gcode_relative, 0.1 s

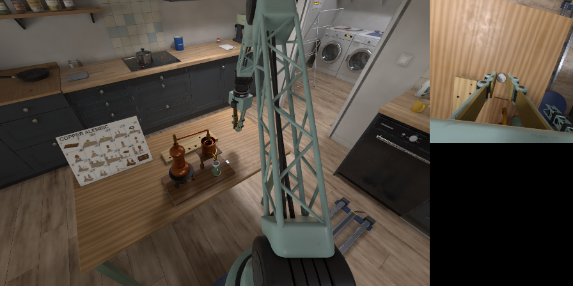R 759 -473 170, 1 -2 -100, -100 -9 -1, 28. Base. Camera 50 165 898, 61 -40 -68, -54 -84 0

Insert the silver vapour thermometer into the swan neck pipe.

G91 G1 X-3.2 Y18.0 Z15.8 A0.0 B0.0 C0.0 S18.9
